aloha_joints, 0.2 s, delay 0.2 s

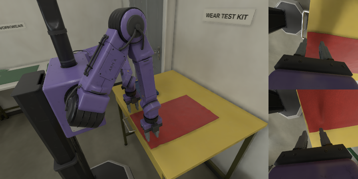R joints 147 -6 7 139 11 -7 92, 330 -205 908, 3 0 -100, 100 0 3, 42. L joints 99 25 64 125 -75 -80 32, 330 38 908, 4 0 -100, 100 0 4, 43. Torso joints 803. Base. Camera 93 -627 1502, 30 79 -53, 91 -40 -8
[1.724, 0.445, 1.120, 2.181, -1.318, -1.398, 0.564, 0.46, 2.568, -0.109, 0.128, 2.428, 0.194, -0.117, 1.601, 0.44, 0.803, 0.000, 0.000, 0.000]

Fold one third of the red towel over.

[1.663, 0.403, 1.062, 2.166, -1.437, -1.355, 0.632, 0.41, 2.427, -0.103, 0.111, 2.389, 0.159, -0.001, 1.552, 0.41, 0.802, 0.000, 0.000, 0.000]
